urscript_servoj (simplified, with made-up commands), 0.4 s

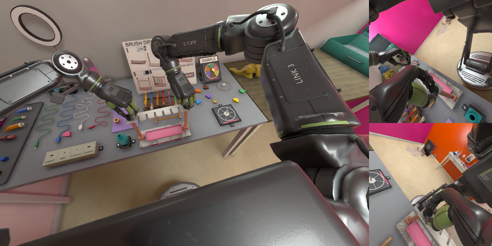R joints 106 15 -117 74 -50 105 30, 442 -123 225, 0 0 -100, -92 -39 0, 18, tips 14 30 124, 25 61 125, 6 64 126, -10 43 56, -22 42 51. L joints 89 42 -89 91 124 -76 -71, 442 120 226, 0 -1 -100, 42 91 -1, 18, tips 16 -30 124, 23 -64 125, 5 -62 124, -10 -43 56, -22 -41 51. Torso joints 447. Base. Head -16 56. Camera 93 -18 623, 53 -15 -83, -27 -96 0
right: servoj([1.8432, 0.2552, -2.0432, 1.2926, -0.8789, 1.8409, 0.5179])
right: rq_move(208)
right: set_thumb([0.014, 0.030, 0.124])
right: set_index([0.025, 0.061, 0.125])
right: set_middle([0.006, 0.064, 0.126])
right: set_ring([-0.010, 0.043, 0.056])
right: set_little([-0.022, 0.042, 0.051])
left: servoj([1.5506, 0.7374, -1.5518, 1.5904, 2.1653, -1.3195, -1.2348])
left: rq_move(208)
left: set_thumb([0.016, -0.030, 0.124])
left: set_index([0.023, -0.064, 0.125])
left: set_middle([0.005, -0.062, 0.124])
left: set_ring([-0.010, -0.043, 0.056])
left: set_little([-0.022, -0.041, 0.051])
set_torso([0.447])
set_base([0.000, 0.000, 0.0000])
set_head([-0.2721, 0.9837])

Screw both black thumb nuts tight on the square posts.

right: servoj([1.8474, 0.3525, -2.0677, 1.2835, -0.6941, 1.6879, 0.8905])
right: rq_move(247)
right: set_thumb([0.018, 0.042, 0.121])
right: set_index([0.023, 0.055, 0.123])
right: set_middle([0.006, 0.056, 0.122])
right: set_little([-0.021, 0.041, 0.051])
left: servoj([1.5456, 0.5574, -1.5443, 1.3857, 2.1962, -1.6547, -1.6777])
left: rq_move(248)
left: set_thumb([0.015, -0.050, 0.117])
left: set_index([0.022, -0.055, 0.122])
left: set_middle([0.006, -0.055, 0.122])
left: set_little([-0.022, -0.042, 0.051])
set_base([0.000, 0.000, -0.0001])
